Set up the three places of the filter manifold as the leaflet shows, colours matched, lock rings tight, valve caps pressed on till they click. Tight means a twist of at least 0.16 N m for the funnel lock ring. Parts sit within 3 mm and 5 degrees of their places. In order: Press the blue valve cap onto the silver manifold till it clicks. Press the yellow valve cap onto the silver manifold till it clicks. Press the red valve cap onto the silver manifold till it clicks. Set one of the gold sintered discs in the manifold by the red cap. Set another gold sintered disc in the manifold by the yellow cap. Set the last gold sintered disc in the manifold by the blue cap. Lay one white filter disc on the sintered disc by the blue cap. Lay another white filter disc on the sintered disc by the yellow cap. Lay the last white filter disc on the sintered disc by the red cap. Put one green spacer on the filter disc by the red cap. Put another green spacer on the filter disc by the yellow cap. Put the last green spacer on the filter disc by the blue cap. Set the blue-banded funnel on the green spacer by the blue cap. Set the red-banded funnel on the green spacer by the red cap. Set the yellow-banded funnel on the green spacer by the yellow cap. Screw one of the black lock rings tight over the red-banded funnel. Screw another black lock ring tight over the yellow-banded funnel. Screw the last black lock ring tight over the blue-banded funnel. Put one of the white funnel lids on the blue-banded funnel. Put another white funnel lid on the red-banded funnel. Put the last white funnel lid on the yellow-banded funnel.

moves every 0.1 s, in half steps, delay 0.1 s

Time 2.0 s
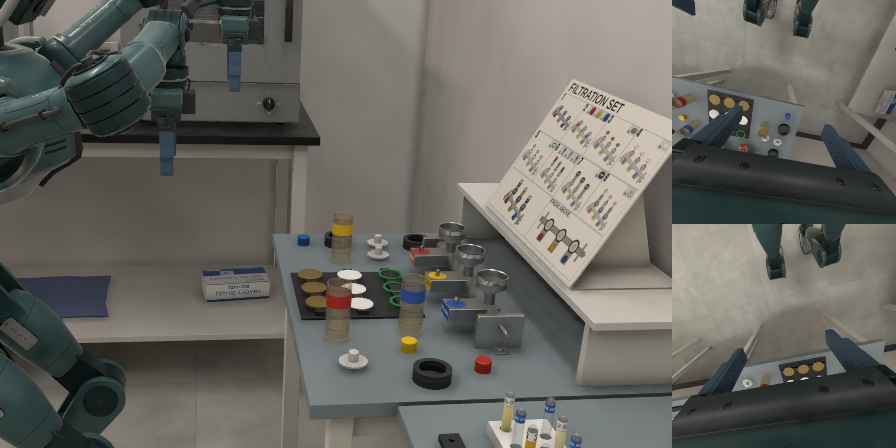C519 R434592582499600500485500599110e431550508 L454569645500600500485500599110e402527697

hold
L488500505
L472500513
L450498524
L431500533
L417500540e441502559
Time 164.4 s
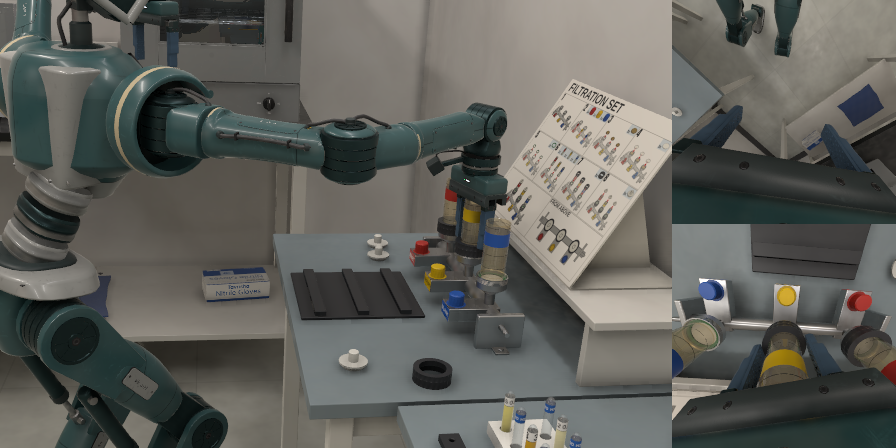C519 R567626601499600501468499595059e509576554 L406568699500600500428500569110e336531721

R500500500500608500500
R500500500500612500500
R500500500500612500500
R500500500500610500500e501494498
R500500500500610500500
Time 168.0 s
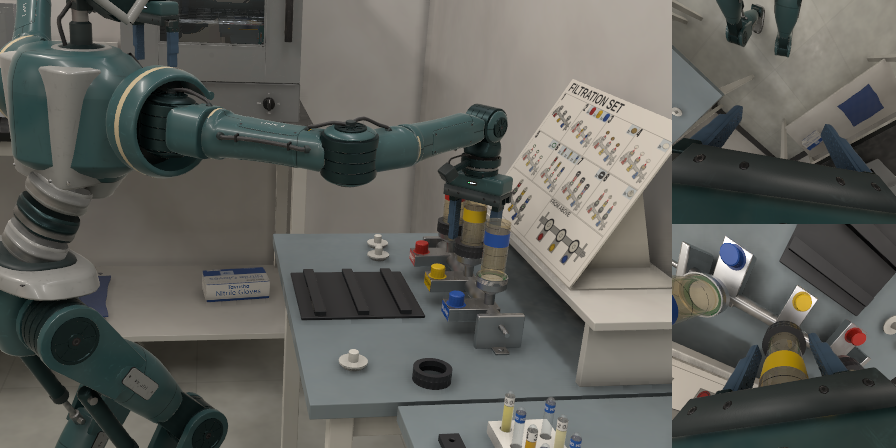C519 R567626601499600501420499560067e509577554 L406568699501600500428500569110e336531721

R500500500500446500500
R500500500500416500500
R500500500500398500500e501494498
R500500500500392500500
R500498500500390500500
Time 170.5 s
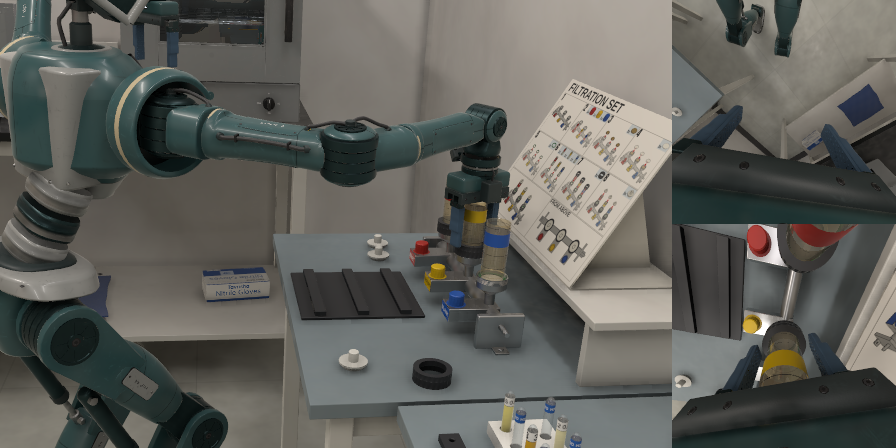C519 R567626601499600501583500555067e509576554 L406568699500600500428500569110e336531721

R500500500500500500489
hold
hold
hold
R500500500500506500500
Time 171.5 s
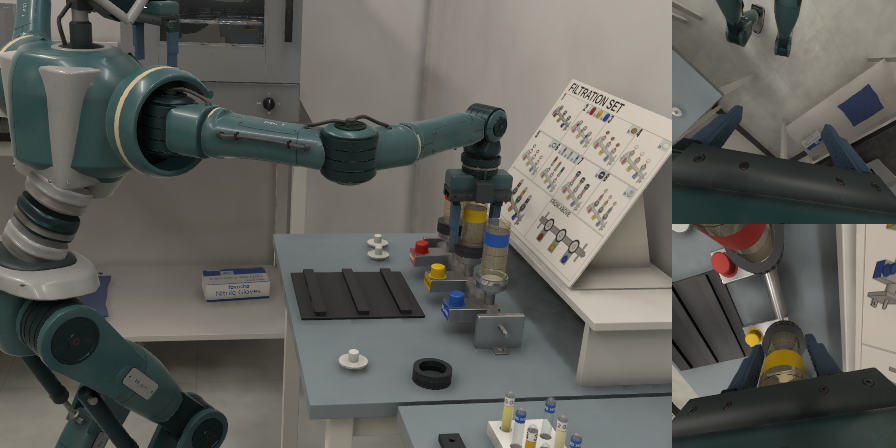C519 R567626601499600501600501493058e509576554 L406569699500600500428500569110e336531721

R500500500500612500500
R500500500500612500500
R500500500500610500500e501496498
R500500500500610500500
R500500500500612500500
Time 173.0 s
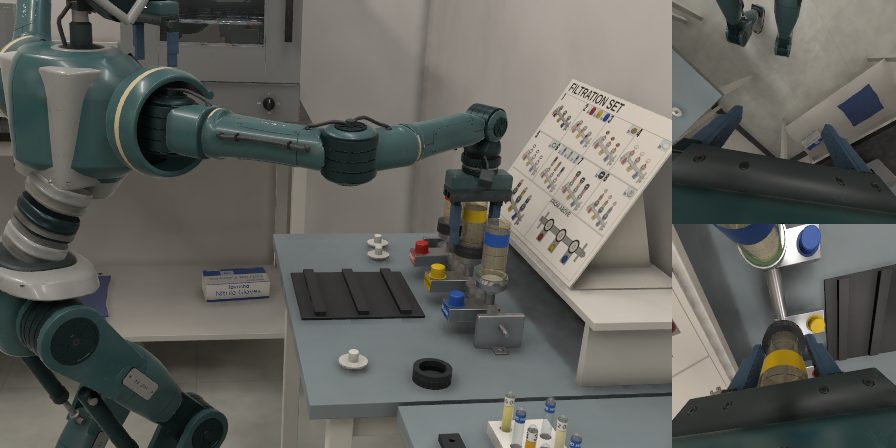C519 R567626601499600501400499502058e509576554 L406568699501600500428500569110e336531721

R500500500501602498500
R500500500501586498500e501494496
R500500500500552500500
hold
R501502498500504500500
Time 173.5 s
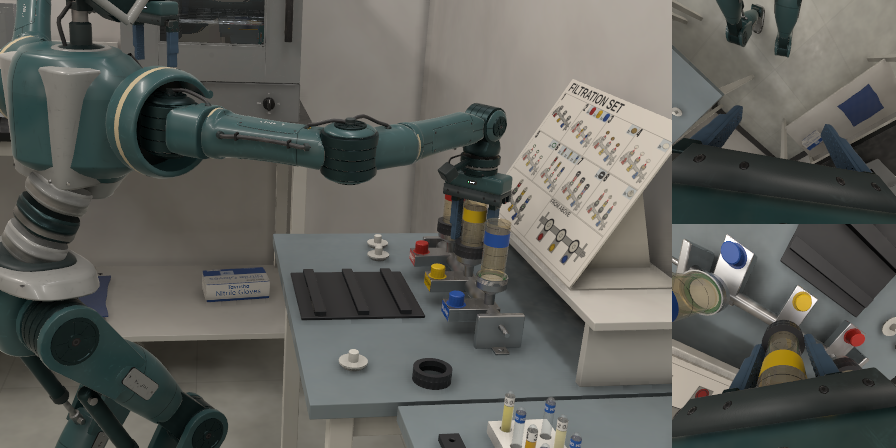C519 R567626601499600501420499560056e509576554 L406569699501600500428500569110e336531721

hold
hold
hold
R500500500500500500514
R500500500500498500500
R500498500500484500500
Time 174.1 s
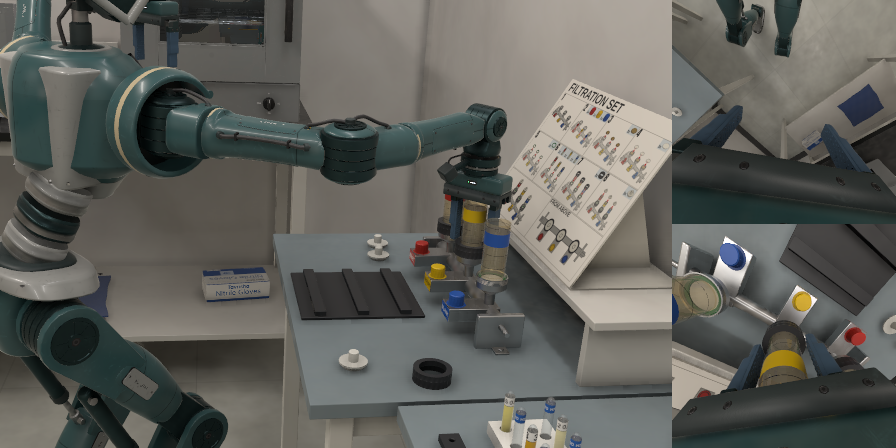C519 R567626601499600501420499560068e509576554 L406569699500600500428500569110e336531721

R500494500500466500500
R500490500498446501500
R500490500493432502500
R502492501487426503500
R501498498481424503500
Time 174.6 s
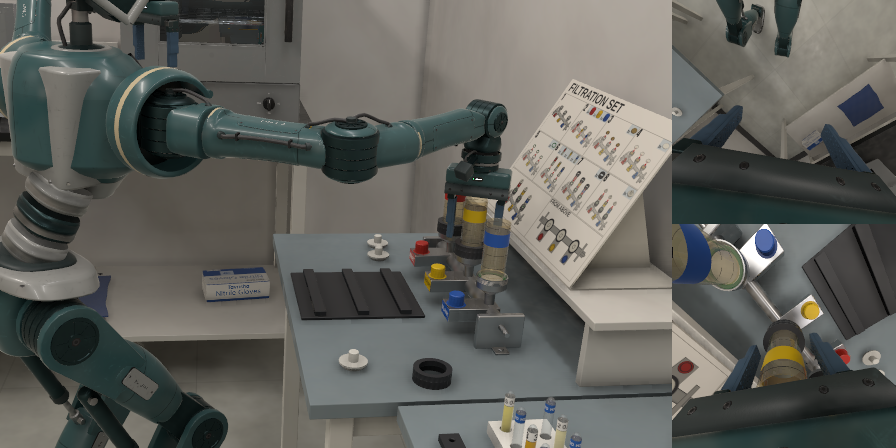C519 R567624601499600496401499513070e509575556 L406568699501600500428500569110e336531721

R501500498477422500500
R501500498478420496500
R502498499479422492500
R502500499480422488500
R502500501483422487500
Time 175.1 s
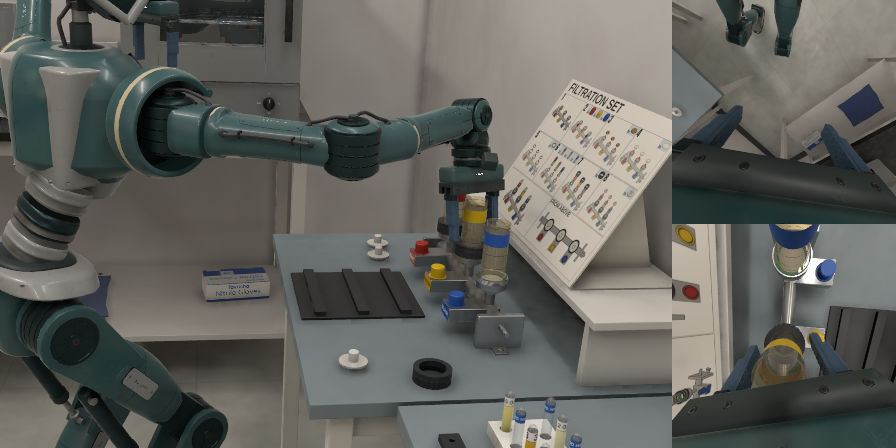C519 R567624600514597480417500444070e509575556 L406568699500600500428500569110e336531721

R502500501483422485500
R504500499486422484500
R504500501490422483500
R501500502493422479500
R501500502496422478500
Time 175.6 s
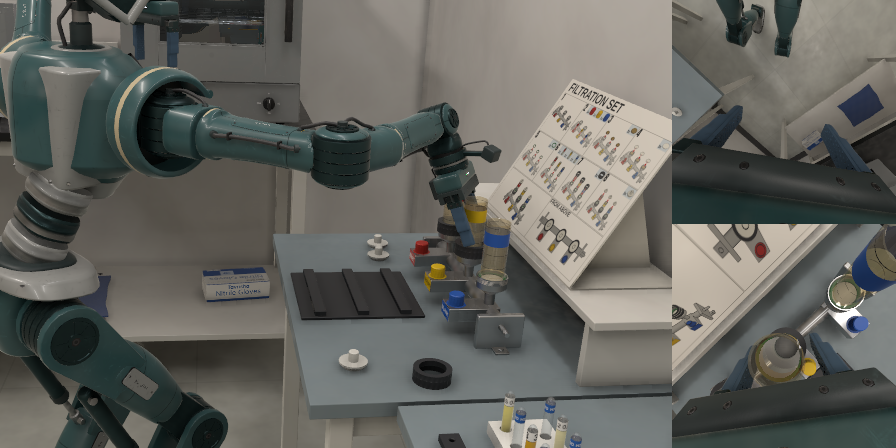C519 R568624600543590490477501403070e504576543 L406569699500600500428500569110e336531721

R501502502499424479500
R501506504501422480500
R501512504505420481500
R499518504506422485500
R499520504504426493500
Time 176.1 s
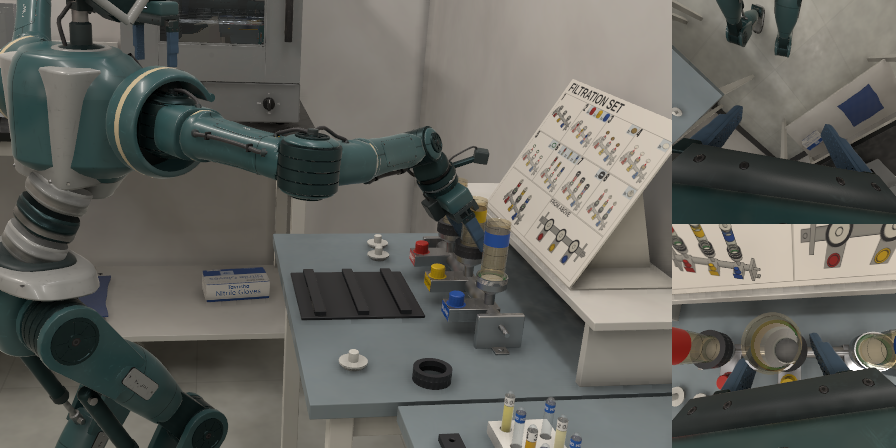C519 R568627601552580529547501412070e493575527 L406568699501600500428500569110e336531721

R499520502502432499500
R499516502501444498500
R499510502501460498500
R499506502500476500500
hold
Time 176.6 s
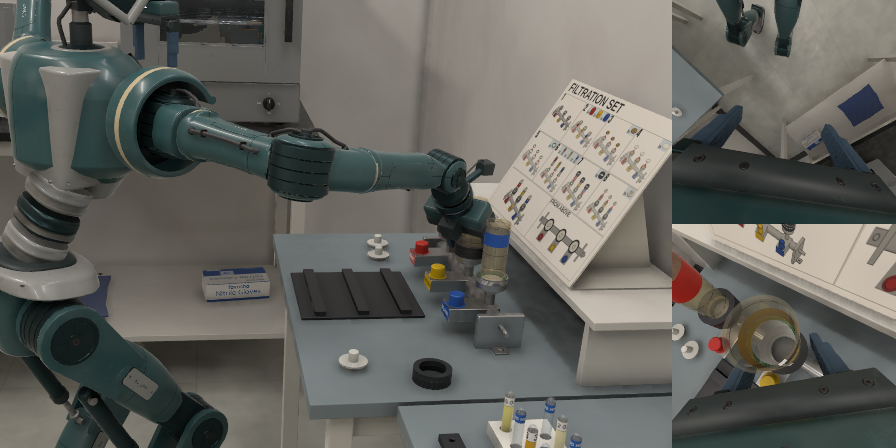C519 R568630602535579550581502441070e492575527 L406568699501600500428500569110e336531721

hold
hold
R499500502500500500484
hold
hold
hold
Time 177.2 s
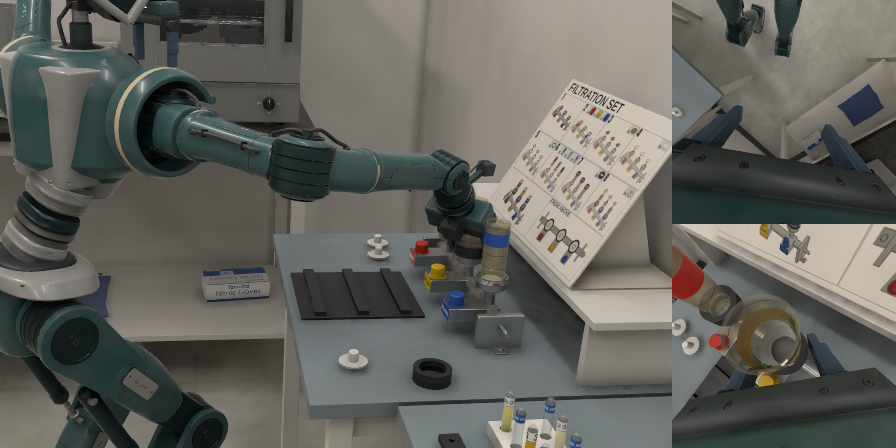C519 R568630602535579551581502442059e492575527 L406568699501600500428500569110e336531721

hold
R498500499500500500495
R500498500500506500500
R501498498500520500500
R501498498500532500500
R501498498500536500500
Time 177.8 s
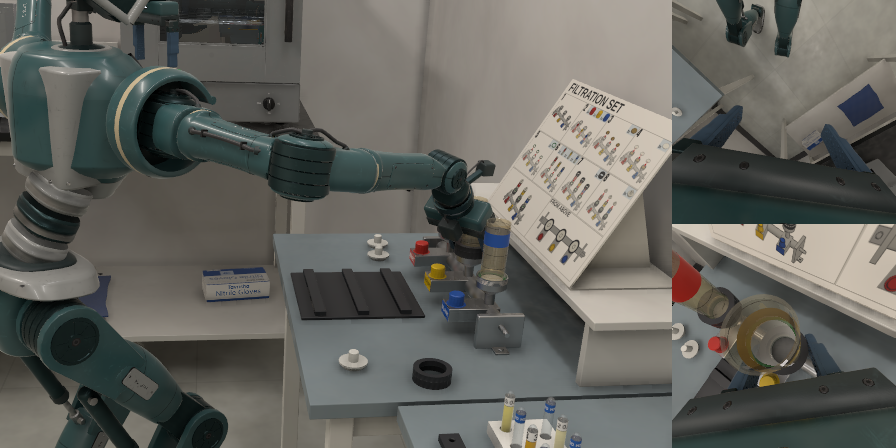C519 R568630602540579547575501434058e492575526 L406569699500600500428500569110e336531721

R501498498500538500500
R501498498500538500500
R501498498500538500500
R501498498500536500500
R501498498500538500500
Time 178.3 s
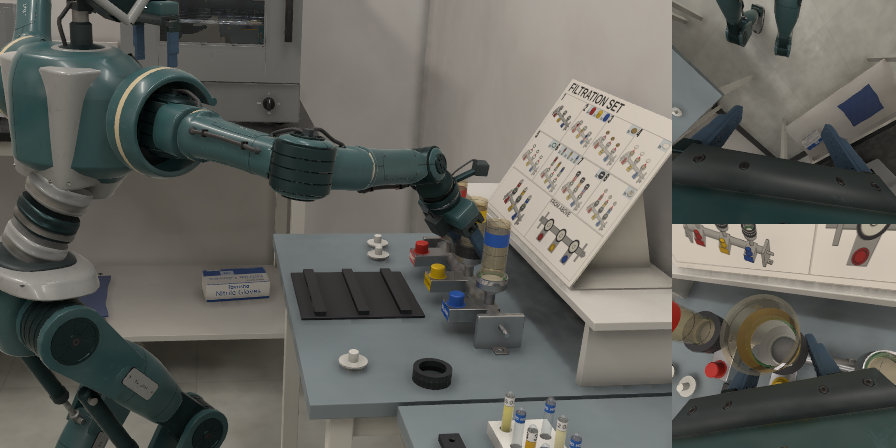C519 R569630601553579530547501412058e493575528 L406568699500600500428500569110e336531721

R501498498500538500500
R501498498500538500500
R499498498500538500500
R499498498500536500500
R499498498500536500500
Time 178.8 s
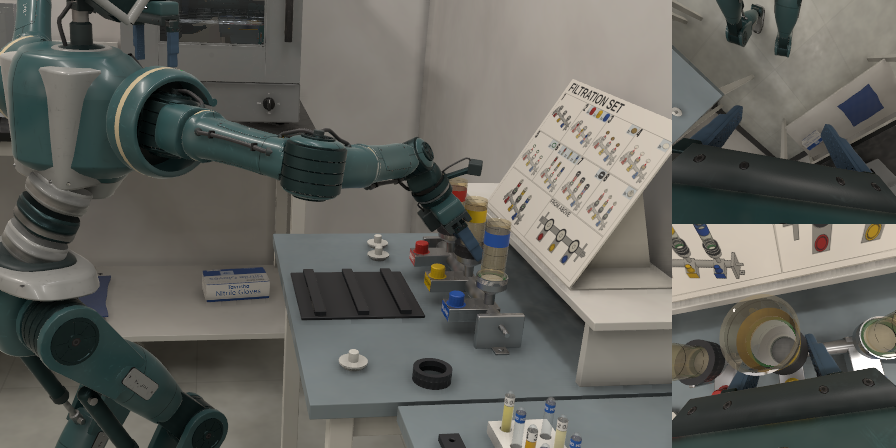C519 R569631601560580509514501401058e497576533 L406569699500600500428500569110e336531721

R499498498500538500500
R499498498500538500500
R499498498500538500500
R498498499500538500500
R498498499500538500500
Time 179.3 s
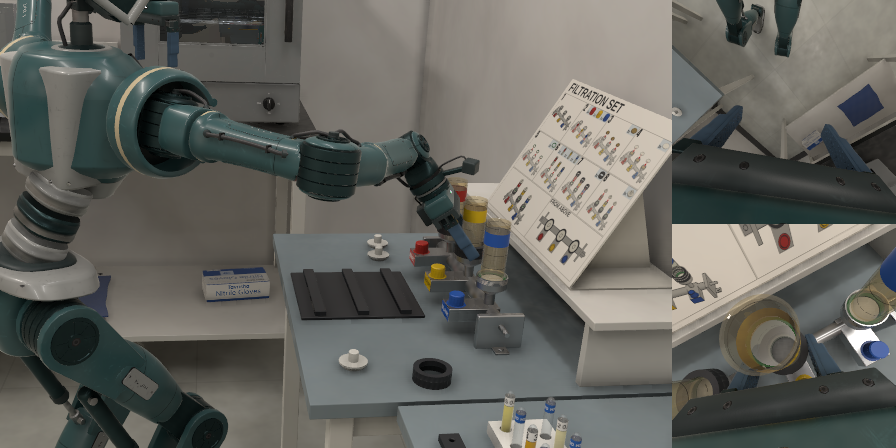C519 R569631600559580487478501402058e503579541 L406568699500600500428500569110e336531721

R498498499500536500500e521498537
R498498499500536500500
R498498499500536500500
R498498499500532500500
hold
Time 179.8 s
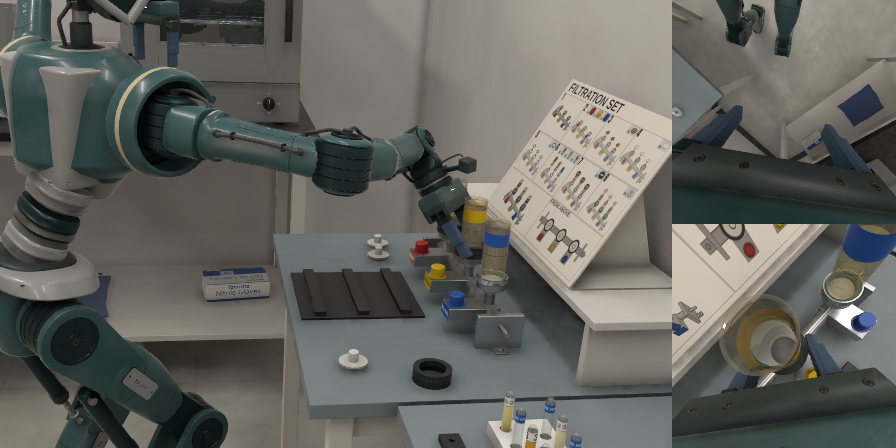C519 R569631599551580468447500415058e507579551 L406568699500600500428500569110e336531721

R498498501500504500500
hold
hold
R499498502500500500512
hold
hold
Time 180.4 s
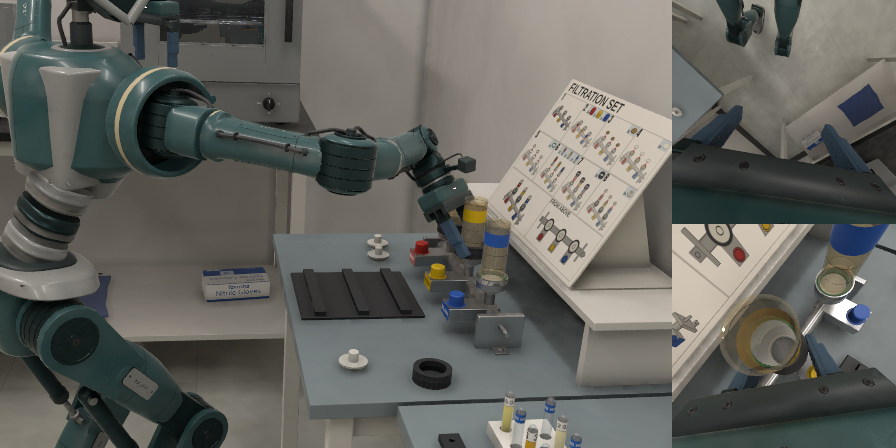C519 R568630600550580466443500418065e508579552 L406568699500600500428500569110e336531721

hold
R500500500500492500500
R500500500500476500500
R500500500500458500500
R502500501500438500500
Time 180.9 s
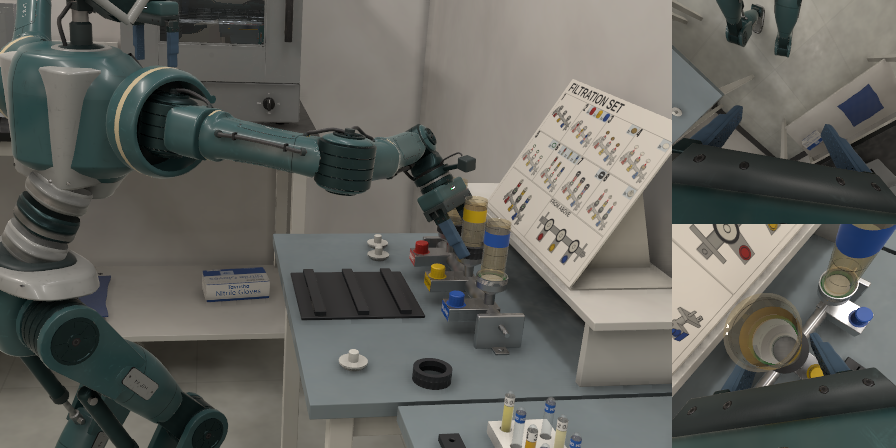C519 R568630600553580472453500412070e506579547 L406569699500600500428500569110e336531721

R501500502500422500500
R501500504500414500500
R498500506500414500500
R498500506500418500500
R499502504500420500500
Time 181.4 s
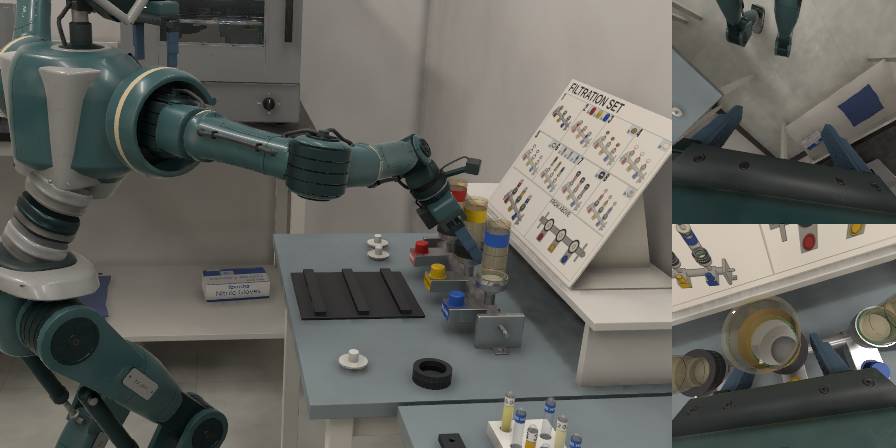C519 R569630601559580515524501403070e494575530 L406568699501600500428500569110e336531721

R499500502500426500500
R499498502500432500500
R499498504500442500500
R497500503500454500500
R497500503500472500500
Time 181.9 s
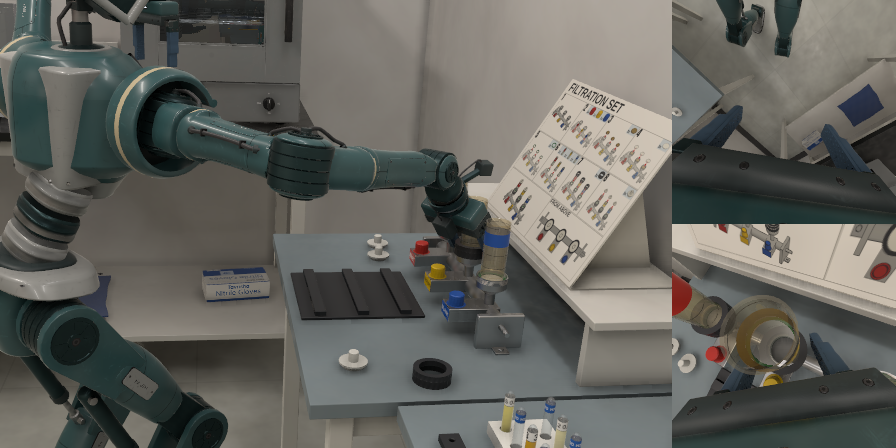C519 R568630602539579547576501435070e492574527 L406568699501600500428500569110e336531721

R498500501500488500500
hold
hold
R500502500500500500483
hold
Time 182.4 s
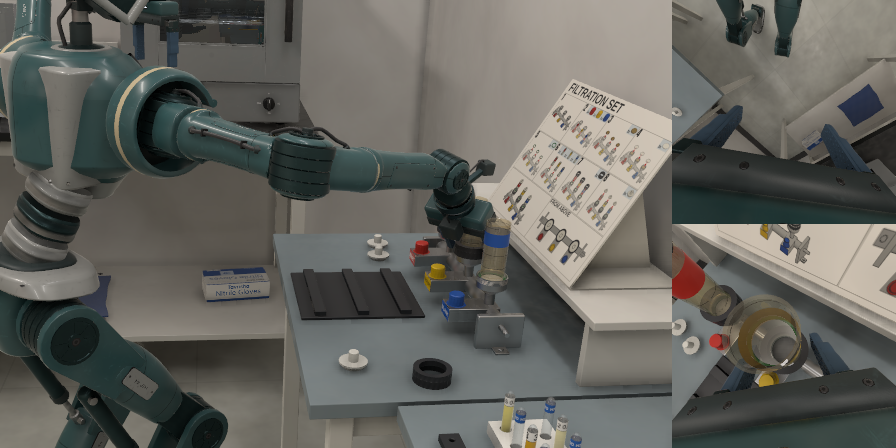C519 R568630602535579551581501442065e492574527 L406568699501600500428500569110e336531721

hold
R500500500
hold
R500500500500510500500
R500500500500526500500
R502500499500536500500
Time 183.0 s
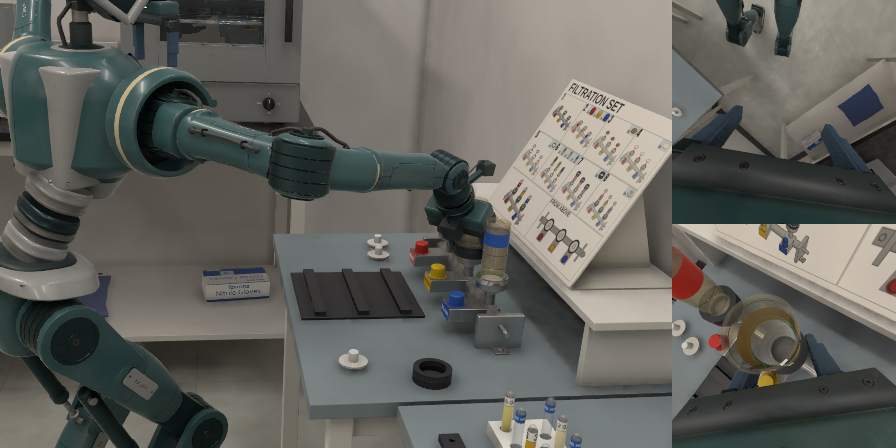C519 R568630602538579548578501437058e492574526 L406568699500600500428500569110e336531721

R502500499500538500500
R501500498500538500500
R501500498500538500500
R501498498500538500500
R501498498500536500500
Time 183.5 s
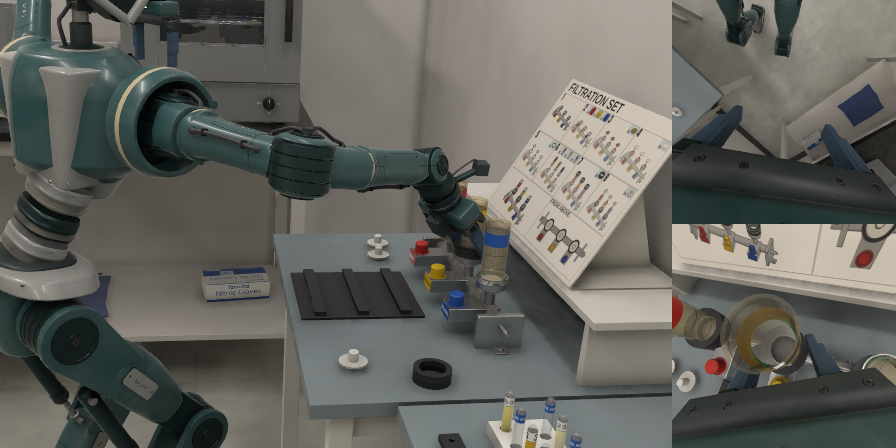C519 R569630601552579532551501414058e493574527 L406569699500600500428500569110e336531721

R501498498500536500500
R501498498500538500500
R501498498500538500500
R501498498500538500500
R501498498500538500500
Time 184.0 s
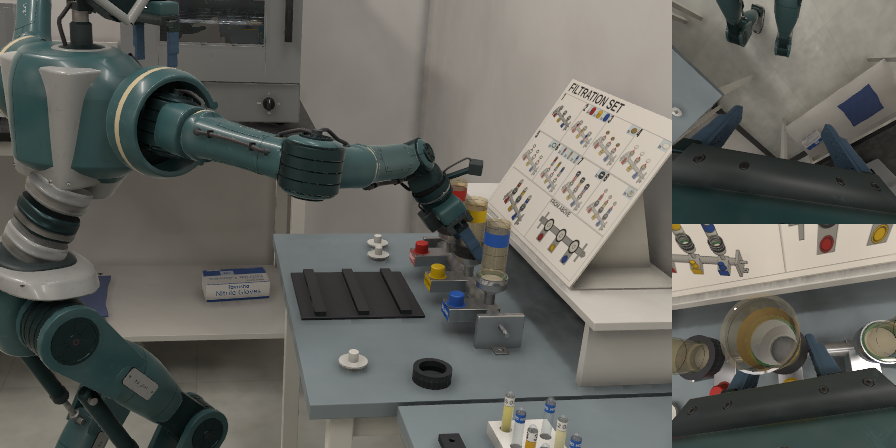C519 R569630601559580512518501402058e497576532 L406568699500600500428500569110e336531721

R501498498500538500500
R501498498500538500500
R501498498500538500500e525504532
R501498498500540500500
R501498498500540500500
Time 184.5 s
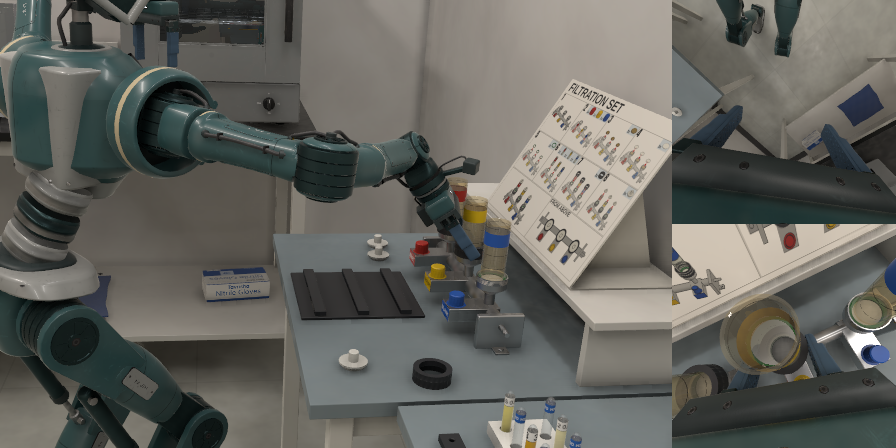C519 R569630600560580491484501401059e502578540 L406568699500600500428500569110e336531721

R499498498500542500500
R496498499500544500500
R496500499500542500500
R496500499500540500500
R496500501500530500500
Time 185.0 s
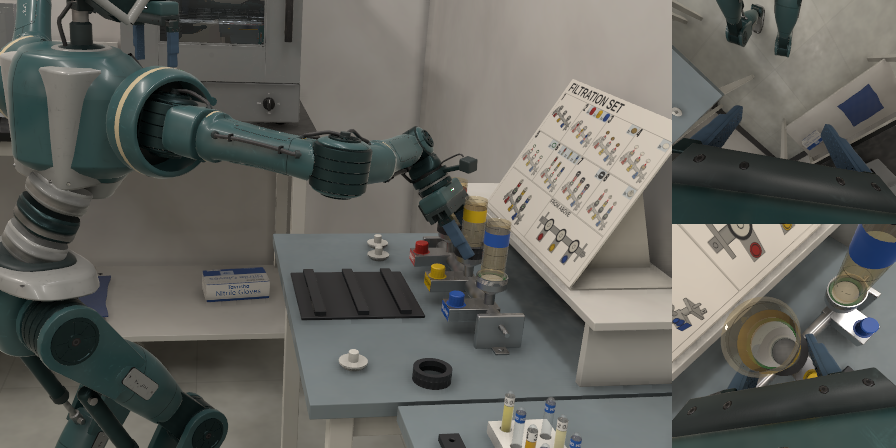C519 R569630599553579471451500413059e507580549 L406568699500600500428500569110e336531721

R498500501
hold
hold
R500500500500504500514
hold
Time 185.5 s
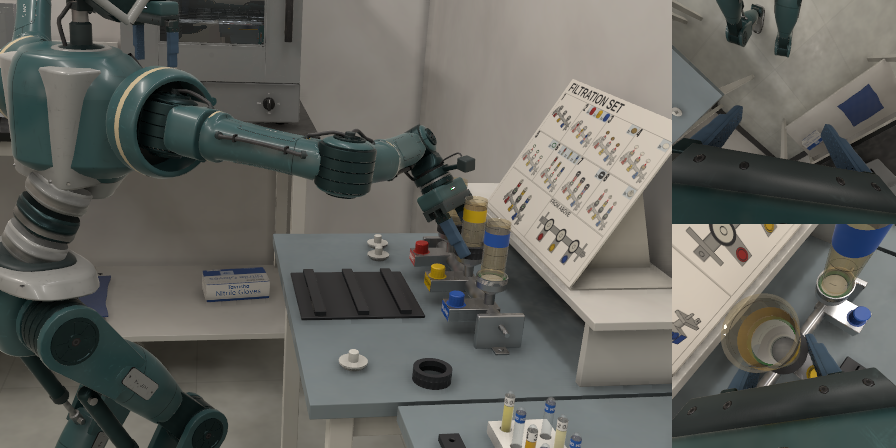C519 R568630599551579466445500417060e507580551 L406568699500600500428500569110e336531721

hold
hold
R495496503
R485478508
R472458517
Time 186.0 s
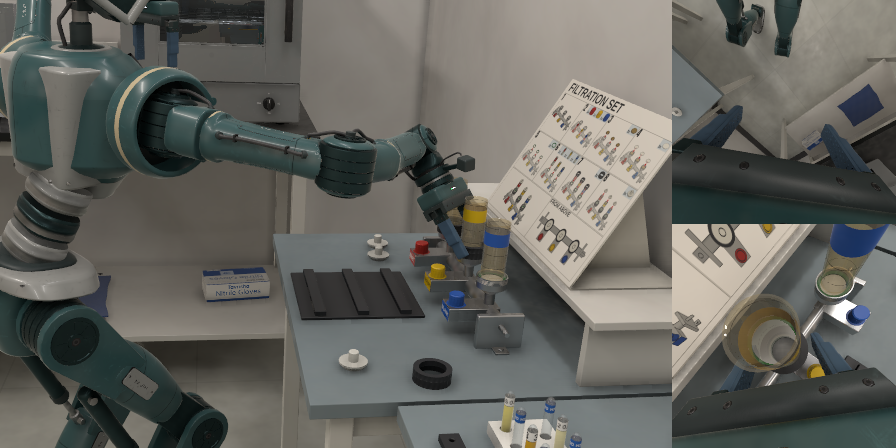C519 R568629600550579466443500418073e508580551 L406569699500600500428500569110e336531721

R459436528e506480510
R454426533
R457432530
R465450515
R474470489501496502500
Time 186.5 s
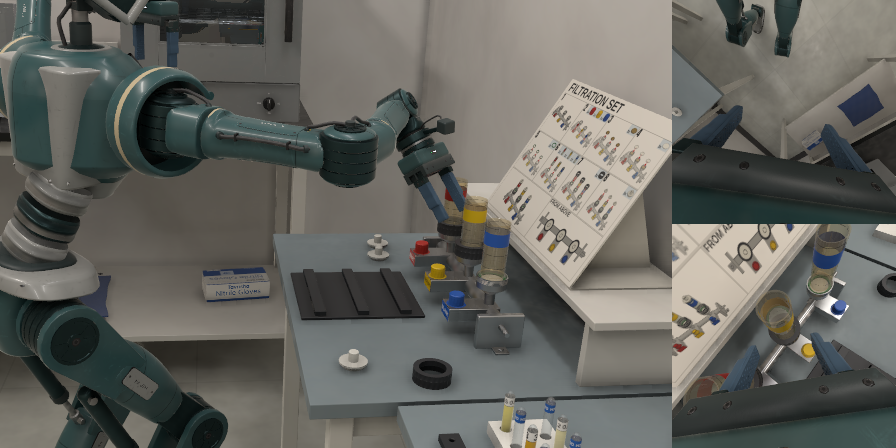C519 R557613607550579466444500417073e509576554 L406569699500600500428500569110e336531721

R480488459502484507503
R484504429507460514500
R487516411507440519500
R485522403506428522500
R483526402503422526505
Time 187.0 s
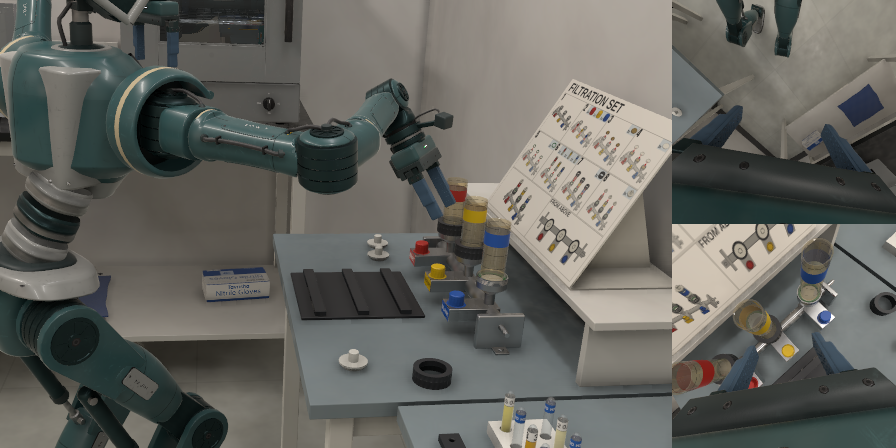C519 R552612591549586486474499403076e492574527 L406568699500600500428500569110e336531721

R484528405501422525500e401496415
R485532403498424524500e420502443
R485534401493422525500e442502463
R484536398489420524500e461502477
R485540396486420521500e476502487
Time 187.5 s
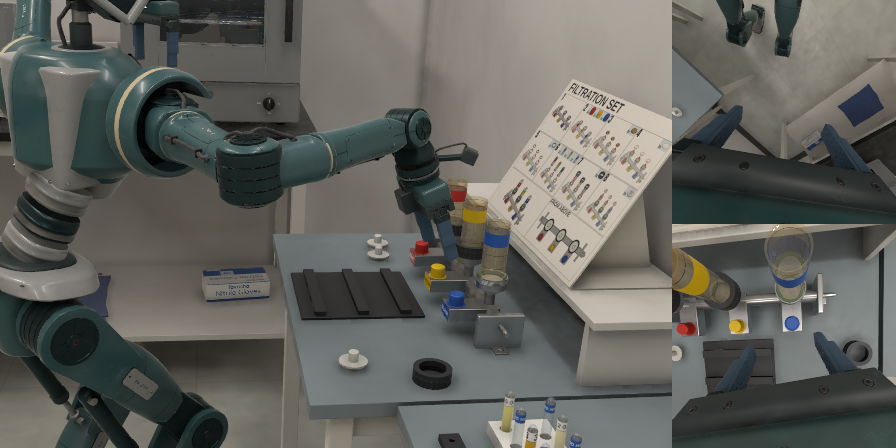C519 R548620565527595514545501410081e472574512 L406568699501600500428500569110e336531721

R485542394482418520500e489500495
R487546395479418517500e500496500
R488552399478422513500e504498501
R491558404479428509500
R493560419479440507500
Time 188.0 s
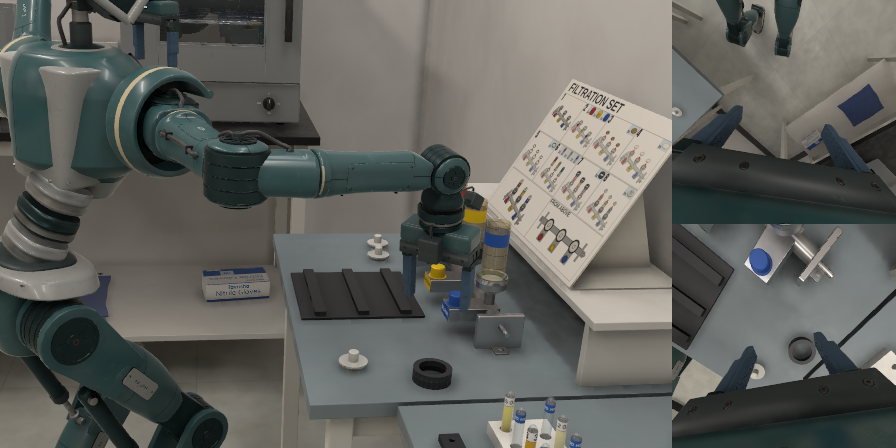C519 R545633538503600509593501463081e471573511 L406568699501600500428500569110e336531721

R496554447487462503500
R499542473494482500500
R501522490
R501506498
hold
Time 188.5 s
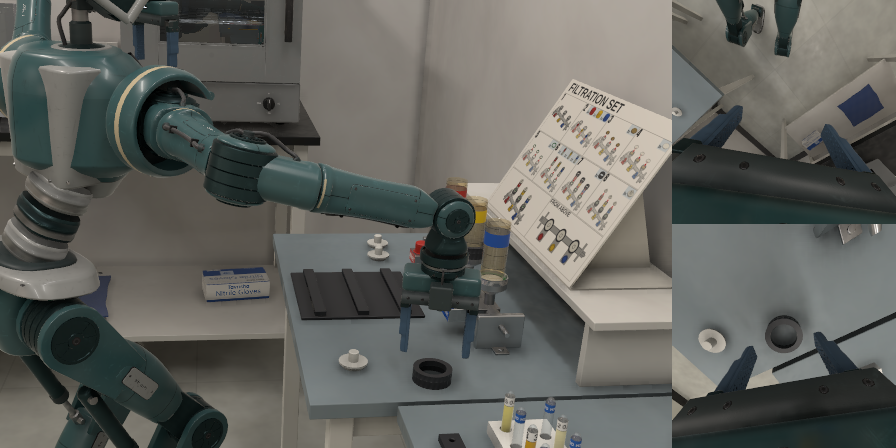C519 R544644527500600501599501486081e472573512 L406569699500600500428500569110e336531721

hold
R500516500
R499530502
R499532502
R500526500500500500475
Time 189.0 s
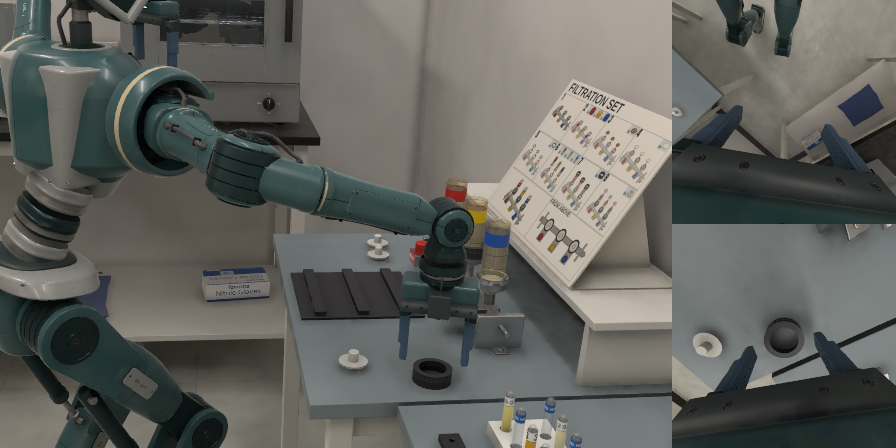C519 R544649528500600501599500486081e473573513 L406568699500600500428500569110e336531721

R500518500
hold
R500502500
hold
hold
R500480500500498500500e493506496
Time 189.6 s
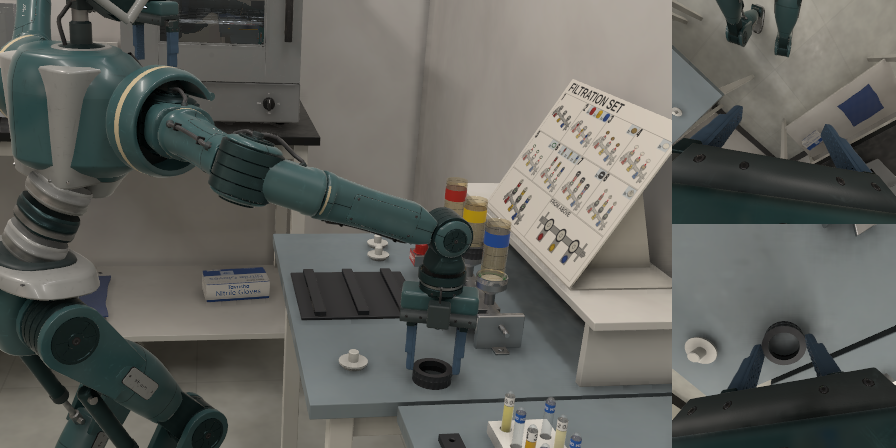C519 R544651528500600501599501486058e474573513 L406568699501600500428500569110e336531721

R500456500500492500500
R503430505500474500500
R508412510500452500500
R514404518500436500500
R517402528500426500500e516500509
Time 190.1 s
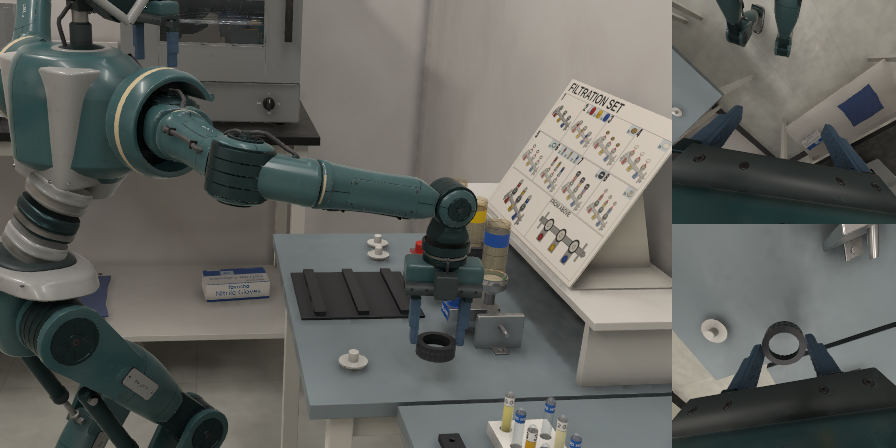C519 R545635529500600501599500512058e473572512 L406568699501600500428500569110e336531721

R521406537499422502500e530502519
R527410545500420500500e543504524
R533418553500420500500
R540422559500422500500
R542434565498420501500
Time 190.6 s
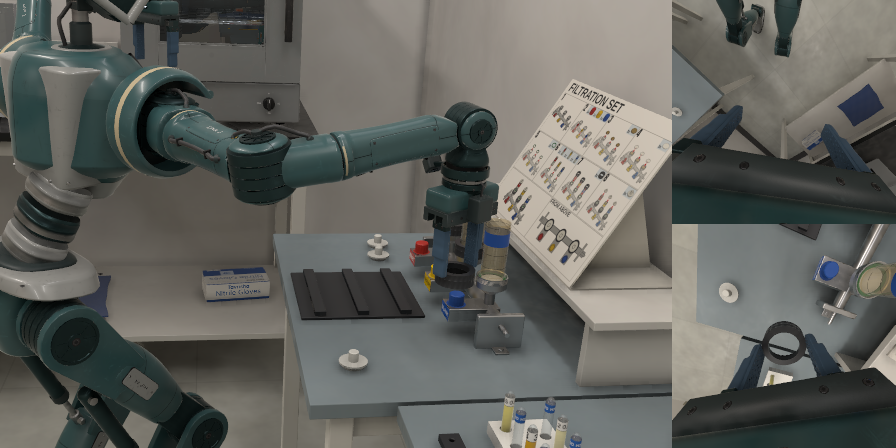C519 R552610540500600502566499575058e484573520 L406568699500600500428500569110e336531721

R543440570500422500500
R539456562500436500500
R532470550500450500500
R529478547500454500500
R532480550500454500500e536488551 Le500502500
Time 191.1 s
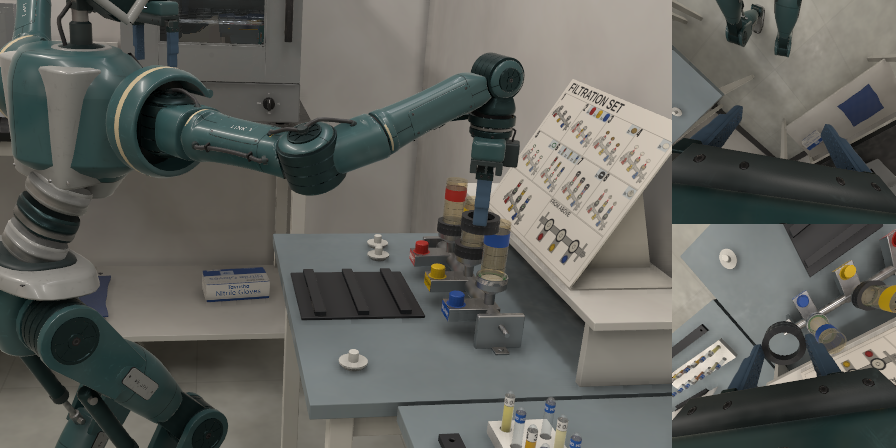C519 R562597556499600502511499599058e498573534 L406569699500600500428500569110e336531721

R541480563498448499500e537478562
R541484563499454498500
R531502548500472500500
R518510526500490500500
R508508510
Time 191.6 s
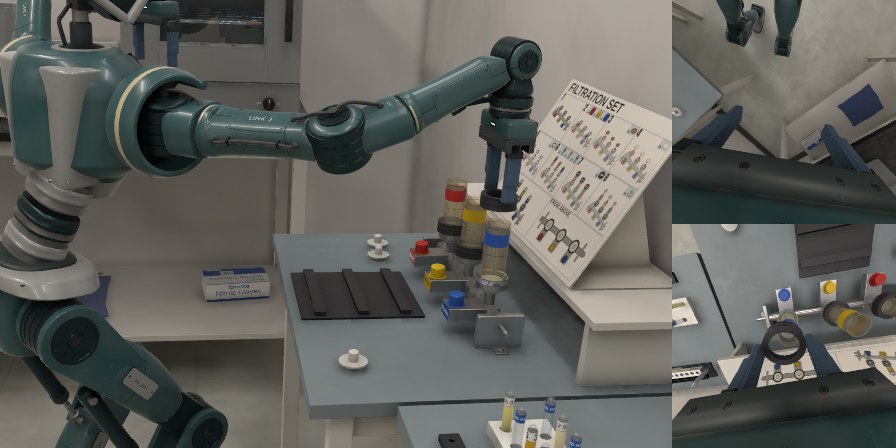C519 R571595570499600501476498597058e506569548 L406569699501600500428500569110e336531721

hold
R500500500
hold
R500506500
R500522500
R500534500
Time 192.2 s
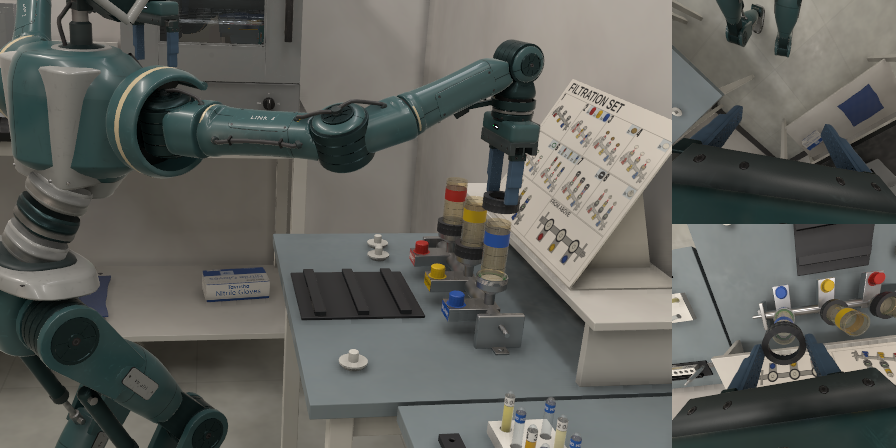C519 R571596571499600501476499597058e506569547 L406569699501600500428500569110e336531721

R500536500
R500530500
R500524500
R500518500
R500518500
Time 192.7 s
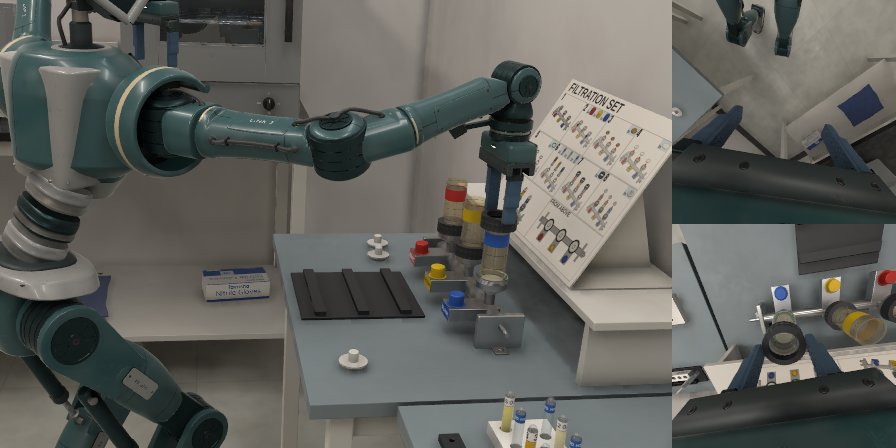C519 R571605571499600501476499597058e505572545 L406568699501600500428500569110e336531721

R500526500
R500546500
R500560500
R500566500
R500562500
